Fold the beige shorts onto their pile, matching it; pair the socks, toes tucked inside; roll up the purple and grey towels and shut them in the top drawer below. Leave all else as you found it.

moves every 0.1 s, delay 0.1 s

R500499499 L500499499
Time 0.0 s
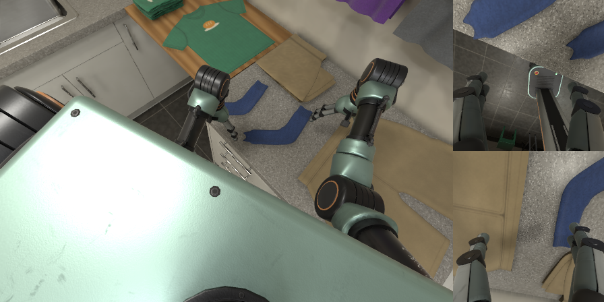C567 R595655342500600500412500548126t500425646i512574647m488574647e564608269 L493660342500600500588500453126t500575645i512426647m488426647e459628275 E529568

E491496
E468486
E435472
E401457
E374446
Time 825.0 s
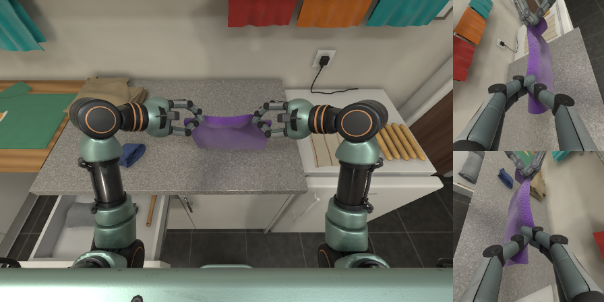C555 R523597348429551549499431572000t500496645i512495643m488507647e569626266 L483597348570552550500569427000t500505646i512503644m488493648e442626267 E500556

R500477495501498503500 L500477495502502498500
R500478495501498502500 L500477495501502497500
R500477495502497502500 L500478494501502497500
R500478495 L499478494501502498500
R501478494501498502500 L500479494502502498500
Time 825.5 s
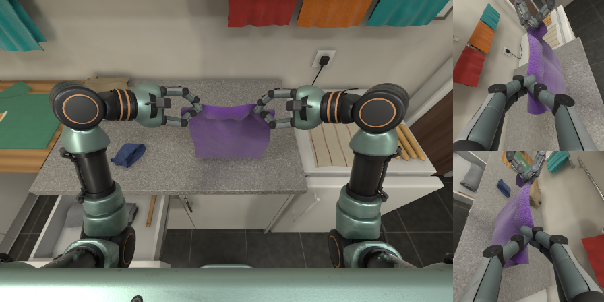C555 R523585346426547547499429570000t500496645i512495643m488507647e576623273 L483585346573548548501570429000t500505646i512503644m488493648e436623274 E500556

R500482495501498502500 L500482495
R500488496 L500487496501502499500
R500493497
hold
L500499499
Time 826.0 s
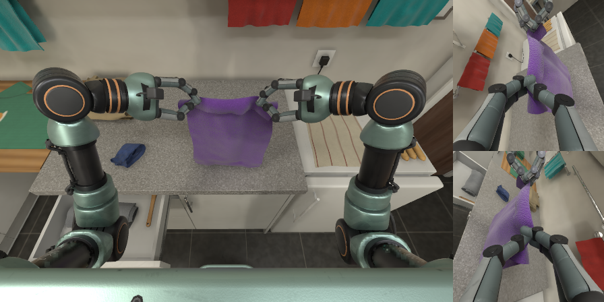C555 R523580345424546546499428570000t500496645i512495643m488507647e579621277 L483580345575546547500572430000t500505646i512503644m488493648e433621277 E500556

hold
hold
hold
hold
L499499498
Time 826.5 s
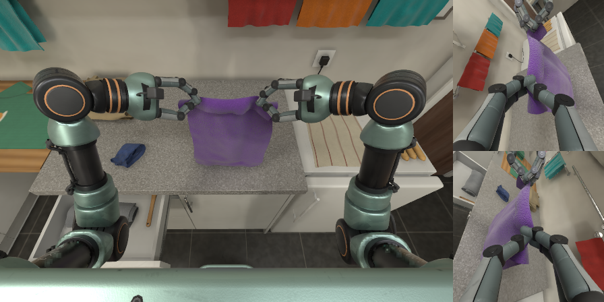C555 R523580345424546546499428570000t500496645i512495643m488507647e579621277 L483580345575546547500572430000t500505646i512503644m488493648e433621277 E500556

hold
hold
hold
hold
hold
hold
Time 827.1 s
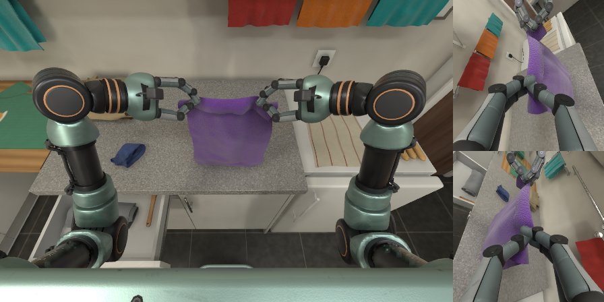C555 R523580345424546546499428570000t500496645i512495643m488507647e579621277 L483580345575546547500572430000t500505646i512503644m488493648e432621277 E500556

hold
hold
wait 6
B499500500
B491500500
B477500501
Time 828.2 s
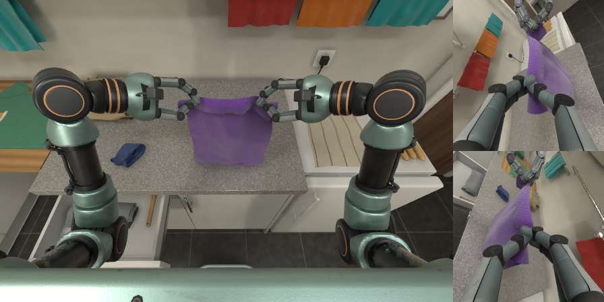C555 R523580344424546546499429570000t500496645i512495643m488507647e579620276 L483580345575546547500571430000t500505646i512503644m488493648e432621276 E500556

R500498495501500500500 L500497495 B467499501
B468499501
B480500500
hold
hold
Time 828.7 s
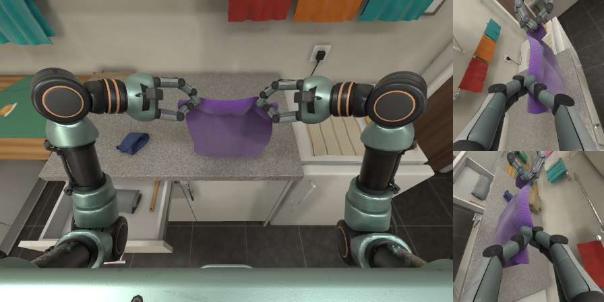C554 R523579346424545547499427569000t500496645i512495643m488507647e578621281 L483578346575546548500572431000t500505646i512503644m488493648e432621282 E500556

hold
hold
hold
hold
hold
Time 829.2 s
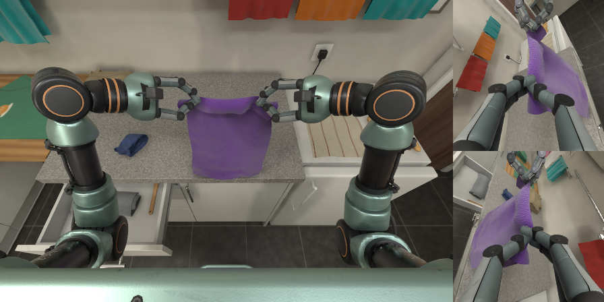C555 R523580344424546547499428569000t500496645i512495643m488507647e579621276 L483579344575546548500572430000t500505646i512503644m488493648e432621277 E500556

hold
hold
hold
hold
hold
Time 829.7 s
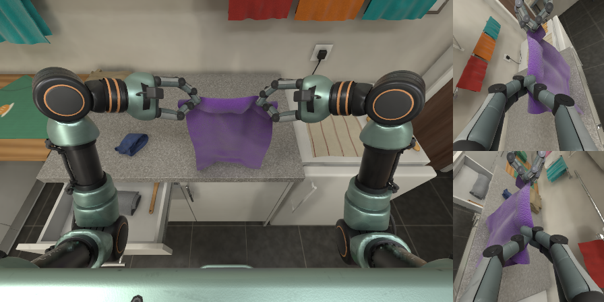C555 R523580345424546546499428570000t500496645i512495643m488507647e579621276 L483580345575546547500572430000t500505646i512503644m488493648e432621277 E500556

hold
hold
hold
hold
hold
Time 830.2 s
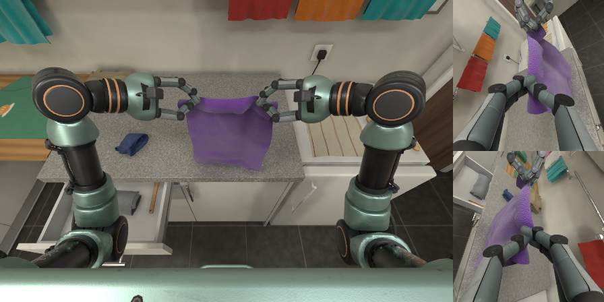C555 R523580345424546547499428569000t500496645i512495643m488507647e579621276 L483580345575546547500572430000t500505646i512503644m488493648e432621277 E500556

hold
hold
hold
hold
hold
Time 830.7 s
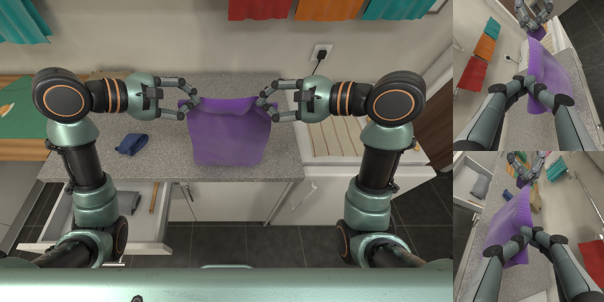C555 R523580345424546547499428569000t500496645i512495643m488507647e579621277 L483579345575546547500572430000t500505646i512503644m488493648e432621277 E500556

hold
hold
hold
hold
hold
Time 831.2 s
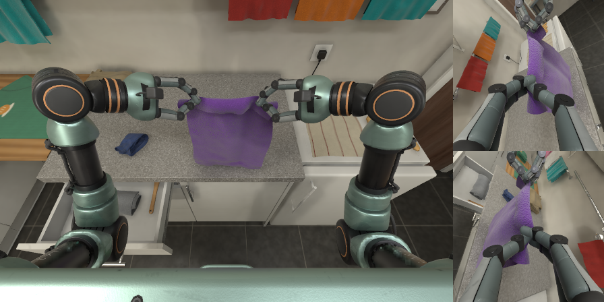C555 R523580345424546547499428569000t500496645i512495643m488507647e579621277 L483580345575546547500572430000t500505646i512503644m488493648e432621277 E500556

hold
hold
hold
hold
hold
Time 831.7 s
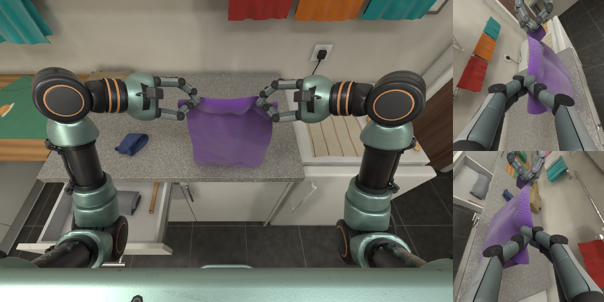C555 R523580345424546547499428569000t500496645i512495643m488507647e579621277 L483580345575546547500572430000t500505646i512503644m488493648e432621277 E500556

R500497504500501499500 L500498503500499501500
R500495510 L499497508
R499495516500502498500 L499497515500498502500
R499498521500503497500 L499499520500497503500
R499502522501504496500 L500502521501496503500
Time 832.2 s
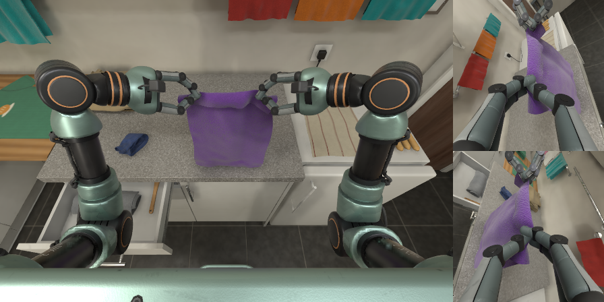C555 R523579353427548549499428570000t500496645i512495643m488507647e572619282 L482579352572549550500572430000t500505646i512503644m488493648e437619282 E500556

R500507520501505496500 L500507520501496504500
R500511518501505496500 L501511518502496504500
R500514517501504496500 L501514517502496504500
R499516516501503496500 L500516516501496503500
R500516516501504497500 L500516516501496503500
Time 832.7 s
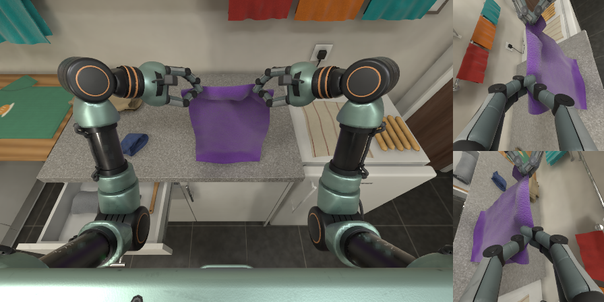C555 R523585362434552554499427569000t500496645i512495643m488507647e562619283 L482585362566552555500573432000t500505646i512503644m488493648e445619282 E500556

R500517516501504497500 L500517516501496503500
R500518515501503497500 L501518515501497503500
R500518514501503498500 L500518514501497502500
R500519514501503498500 L500519514501497502500
R500518514501503498500 L500519514501497502500
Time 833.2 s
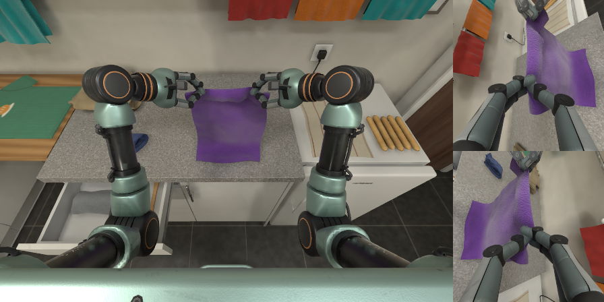C555 R523596370439554558500426568000t500496645i512495643m488507647e557620280 L482596370560554559501574432000t500505646i512503644m488493648e450620279 E500556

R499518514501502498500 L500518514501498502500
R500518514501502498500 L500518515501498502500
R500518515501502498500 L500518515501498502500
R500518516502502499500 L500517515
R500517515502501499500 L500517515501499501500
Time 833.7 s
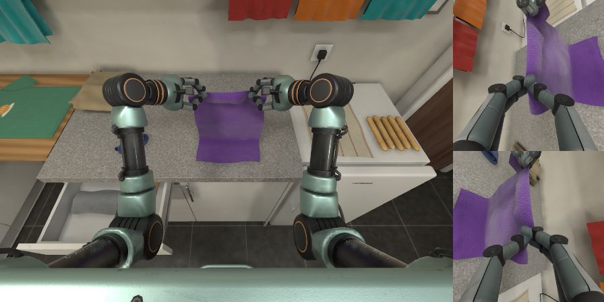C555 R523605379443555561500425566000t500496645i512495643m488507647e555621279 L482605379557555561500575433000t500505645i512503644m488493648e452620278 E500556

R500517515501501499500 L500517516502498501500
R500516515501501499500 L500517515
R500517516502501499500 L500517515
R500517516 L500516516501499501500
R500517516501501499500 L500516516502499501500
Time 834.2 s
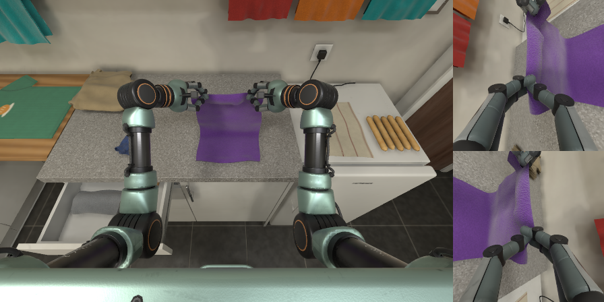C555 R523615388444554563499424565000t500496645i512495643m488507647e555620280 L482615388555555563500576435000t500505645i512503644m488493648e452620280 E500556

R501516516501502499500 L500516516
R500516516 L500517516501499501500
R500517516502501500500 L500517516501498501500
R500517516502501499500 L500517515
R501517515502501499500 L500517516502499500500
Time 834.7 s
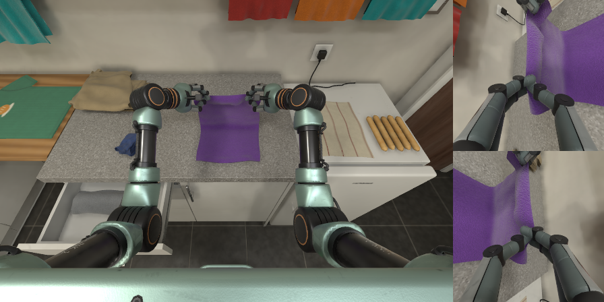C555 R523625397446554565500423563000t500496645i512495643m488507647e556619283 L482625397553554565500577436000t500505645i512503644m488493648e451618283 E500556

R500516515 L500517516
R500517515502501500500 L500517515502499501500
R500517516 L500517515
R500518516 L500517515502500500500
R500517516502500499500 L500517516502500500500
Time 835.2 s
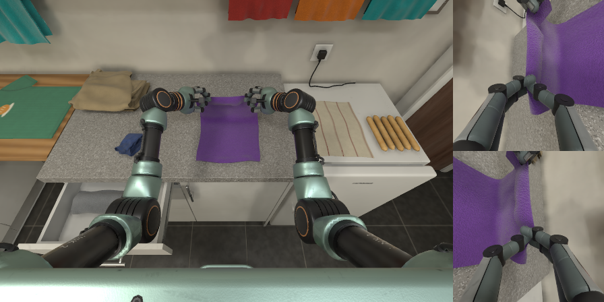C555 R523634406447552567500421562000t500496645i512495643m488507647e556616288 L482634406552552567500579438000t500505645i512503644m488493648e450615287 E500556

R500516515 L500517516502499501500
R500517515502501500500 L500517516
R501516515502501500500 L500516514502499500500
R500513511 L499513511
R500509507 L499509507
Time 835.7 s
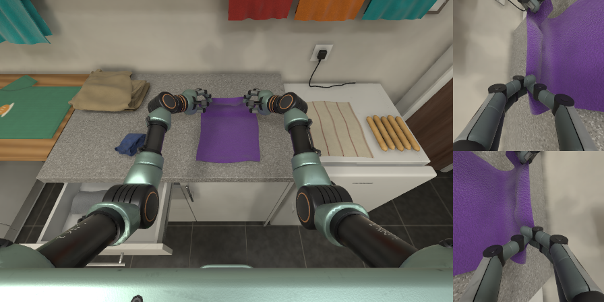C555 R523643414448551569500419559000t500496645i512495643m488507647e557611294 L482643414551551569501580441000t500505645i512503644m488493648e449611293 E500556

R500504503 L500503503
L500500500
hold
hold
hold
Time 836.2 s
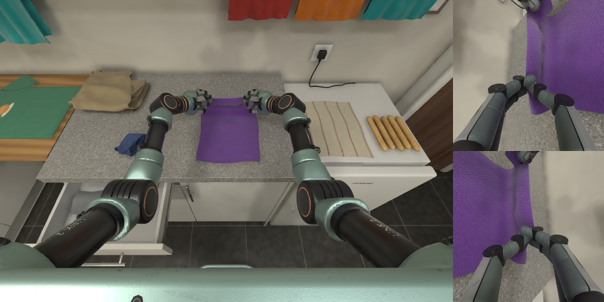C555 R523644415448551569500419559000t500496645i512495643m488507647e557610295 L482644415551551569501581441000t500505645i512503644m488493648e449610294 E500556

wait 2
R500499500501500500500 L500500500501500500500
R500501502502500500500 L500501502502500500500
R500503505503500500500 L500503505502500500500
R500504506503500500500 L500504506503500500500
R500505507503500500500 L500505507503500500500
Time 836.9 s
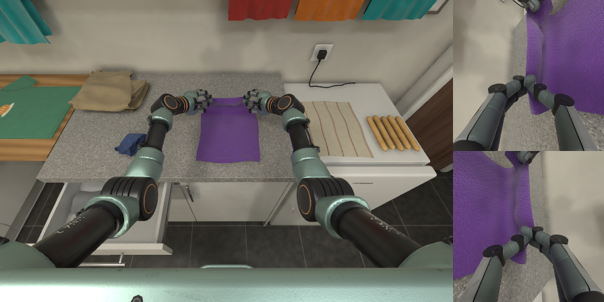C555 R523646418448548570500418557000t500496645i512495643m488507647e557608297 L482646417551548571501582443000t500505645i512503644m488493648e449608296 E500556

R500504507503500500500t500528481 L500505506503500501500
R500505506504500500500 L500504506504500500500
R500505505504500500500 L500504505504500500500
R500506504504500499500 L500506505504500500500
R500505504504501499500 L500506504504500500500
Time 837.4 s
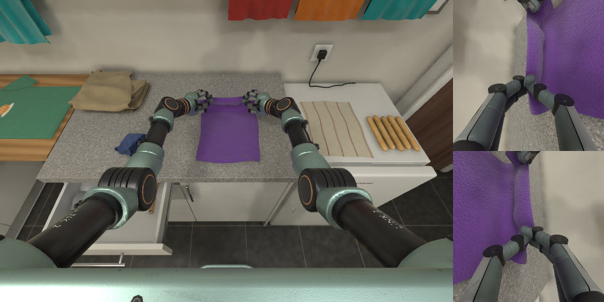C555 R523649422448544573499414551000t500496645i512495643m488507647e558604301 L482649421552544574500586449000t500505645i512503644m488493648e449604301 E500556

R500507503503501500500 L500507503503500500500
R500507503502500500500 L500507503502500500500
R500507502502500500500 L500507502502500500500
R500507500502500500500 L499507500502499501500
R501507497500500500500 L499506496499499501500
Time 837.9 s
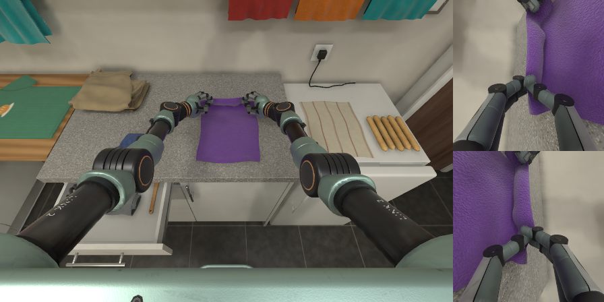C555 R522655424448541575500412547000t500496645i512495643m488507647e558596307 L482655424551541576500588452000t500505645i512503644m488493648e448594308 E500556

R501505494497500500500 L500505492497500500500
R500503490496500500500 L501503490496501500500
R500502488496500499500 L500503489496500500500
R500503487496500500500 L500502488496500500500
R500502489495500500500 L500503487495500500500
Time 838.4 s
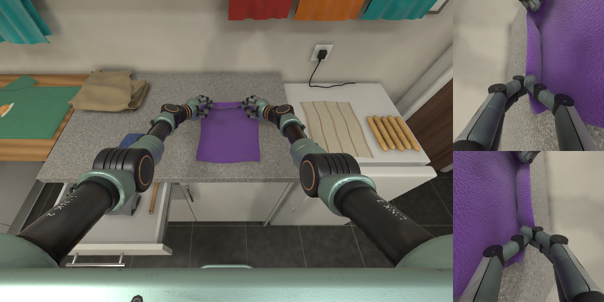C555 R523658421448545572500415553000t500496645i512495643m488507647e558600305 L482658421551546573500585447000t500505645i512503644m488493648e448598305 E500556

R500502489494500500500 L500502489494500500500
R500502489494500500500 L500502490494500500500
R500502489494500500500 L500502490494500500500
R500502490494500500500 L500502489494500500500
R500501492495500500500 L500501490496500500500
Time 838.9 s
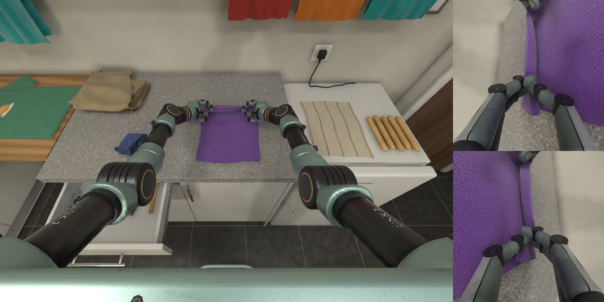C555 R523660417448553567500421562000t500496645i512495643m488507647e558604301 L482660416551553567500578438000t500505645i512503644m488493648e449603301 E500556

R500501493 L500500493497500500500
R500499495499500500500
L500498498
hold
hold
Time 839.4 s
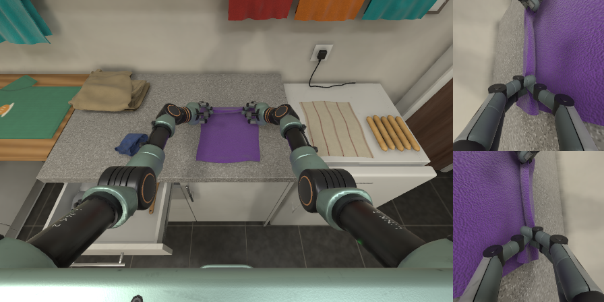C555 R523661415448555566500423564000t500496645i512495643m488507647e558605300 L482661415551555566500577436000t500505645i512503644m488493648e449604300 E500556

hold
hold
L500497497
R499497497 L499497496
hold
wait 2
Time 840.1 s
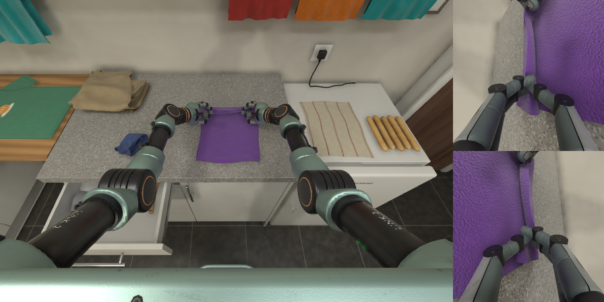C555 R523660415448555566500423564000t500496645i512495643m488507647e557606299 L482661414551555566500577436000t500505645i512503644m488493648e449605299 E500556

hold
R500499496498500500500 L500499497498500500500
R500499493496500500500 L500499495496500500500
R500500491495500500500 L500499493495500500500
R500500491495500500500 L500500493496500500500
L500500495497500500500
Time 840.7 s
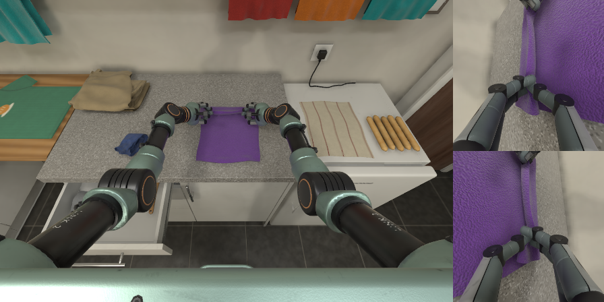C555 R523661413448559562500427568000t500496645i512495643m488507647e557607298 L482661413551559563500573431000t500505645i512503644m488493648e449606299 E500556

hold
R500499498
hold
R500498498m500474486 L500497498t500471480i500516490m500529484
R500497498498501500500t500517489i500496496m500484491 L501496498499499501500t500482487i500506495m500518489
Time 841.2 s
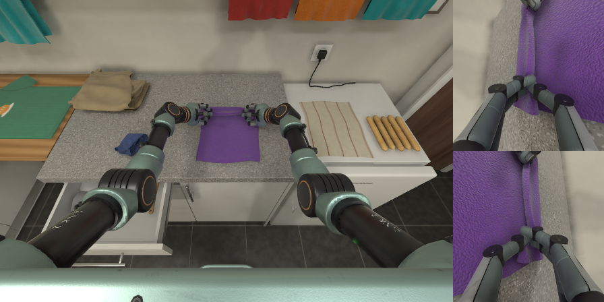C555 R523661412448560561500428569000t500496645i512495643m488507647e557607298 L482661412551560562500572430000t500505645i512503644m488493648e449605299 E500556

R500496498496501499500t500494498i500516502m500504497 L501496498497499501500t500504497i500486501m500497496
R499495498495501499500t500480500i500528503m500517499 L501496498495499501500t500520500i500477502m500482498
R500495498495500499500t500476502i500524504m500520500 L499496497495500500500t500524502m500480500
R500496497495500500500t500478502i500521503m500517501 L499496497495500500500t500521502i500480503m500482501
R500497496495500500500t500490501m500507501 L499497496495500500500t500508500m500492500
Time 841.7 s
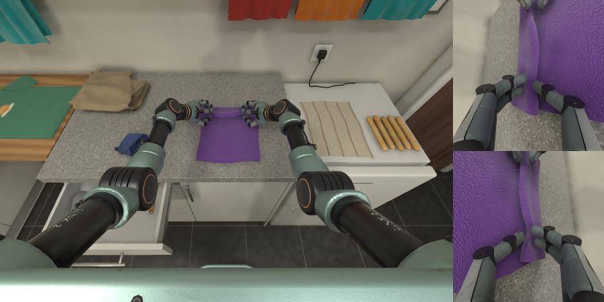C555 R523660412450565557500433574027t500477645i512519646m488523646e557606300 L482660412550564558501567426027t500524645i512483646m488477646e449604300 E500556

R500497495496500500500t500497500 L500497495495500500500m500498500
R500496496496500500500t500501500 L501496495495500500500t500499500i500497500
R500495496495500500500m500499500 L500494496496500500500m500501500
R500493496495500500500 L500493496496500500500
R500492496495500500500 L500492496495500500500
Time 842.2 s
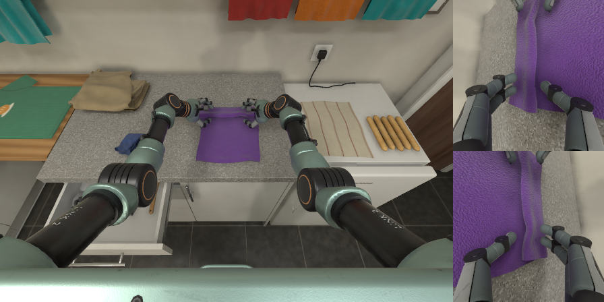C555 R523659410450569552500440580038t500472645i512527647m488527647e557604301 L482659410550569552501560420038t500528645i512474647m488473646e449603301 E500556

R500492495495500500500 L500491496495500500500
R500492495495500500500 L500492495495500500500
R500493495496500500500 L500494495495500500500
L500495496
R500497498499500500500
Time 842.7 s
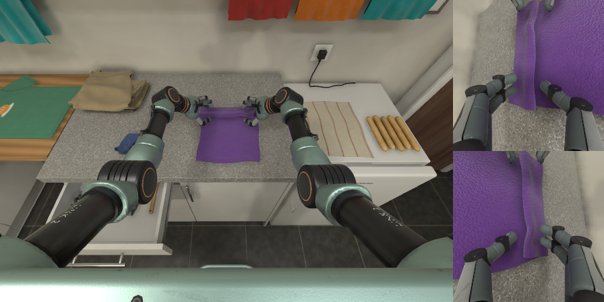C555 R523656408450573546500447585038t500472645i512527647m488527647e557603302 L482656409550573546501553415038t500528645i512473647m488473646e449601303 E500556

hold
hold
hold
R500499498
R500500498
hold
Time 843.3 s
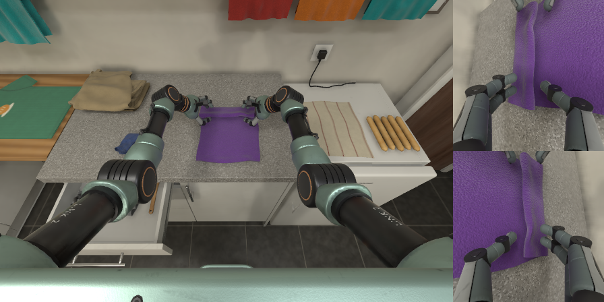C555 R523656408450573546500447585038t500472645i512527647m488527647e557603302 L482656409550573546501553415038t500528645i512473647m488473646e449601302 E500556

hold
hold
R500500500502500500500 L500500499502500500500
R500502501504500500500 L500502500504500500500
R500504502505499500500 L500504500505500500500
R500505504507500500500 L500505501507500500500
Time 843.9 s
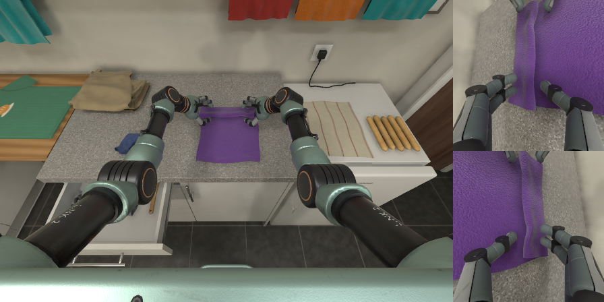C555 R523657409450571549500443582038t500472645i512527647m488527647e557603302 L482657409550571549501556417038t500528645i512473647m488473646e449602302 E500556

R500504505509500500500 L500505502509500500500
R500504505509500500500 L500503504510500500500
R500502506510500500500 L500501505510500500500
R500501506510500500500 L500501506509500500500
R500500506508500500500 L500500507508500500500
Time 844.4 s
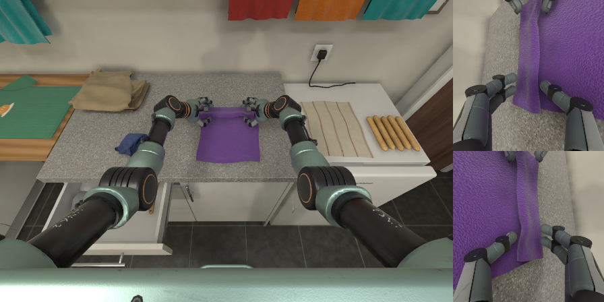C555 R523659413449563559499432573038t500472645i512527647m488527647e557605301 L482659412550563559500568427038t500528645i512473647m488473646e449605300 E500556

R500499507507500500500 L500498507507500500500
R500498507506500500500 L500498507506500500500
R500498506504500500500 L499499506505500500500
R500497505503500500500 L499498505
R500498503502501500500 L500498503502499500500
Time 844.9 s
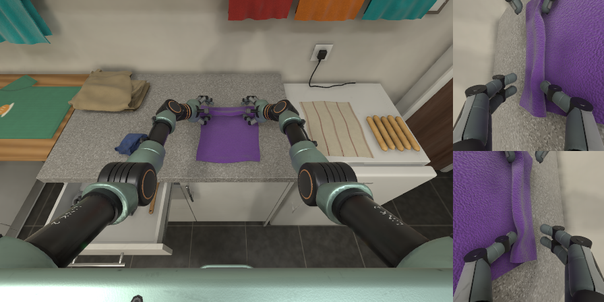C555 R523659418449557565500425566038t500472645i512527647m488527647e557601304 L482659417550557566500576435038t500528645i512473647m488473646e449601303 E500556

hold
R500498498501500500500
hold
hold
hold
